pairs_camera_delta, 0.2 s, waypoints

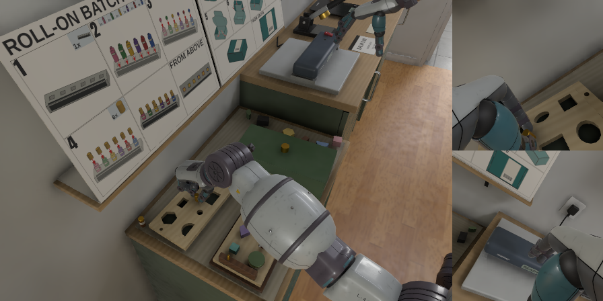R 436 -349 1047, -1 69 72, -78 -46 43, 119, tips 21 -14 152, 30 130 154, 6 130 155. L -84 126 904, -1 69 72, 86 38 -35, 0, tips 21 -43 153, 24 -71 155, 9 -54 86. Camera 783, -2 -71 -70

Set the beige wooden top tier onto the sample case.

R: position x=+1 y=+0 z=+0 thumb thumb_x=+0 thumb_y=+0 thumb_z=+0 index index_x=+0 index_y=+0 index_z=+0 middle middle_x=+0 middle_y=+0 middle_z=+0 | L: position x=+15 y=-12 z=-28 rotation rx=-0.1 ry=-0.5 rz=+0.5 grip=+1 thumb thumb_x=+2 thumb_y=-17 thumb_z=-6 index index_x=+3 index_y=+18 index_z=-7 middle middle_x=+0 middle_y=+0 middle_z=-3
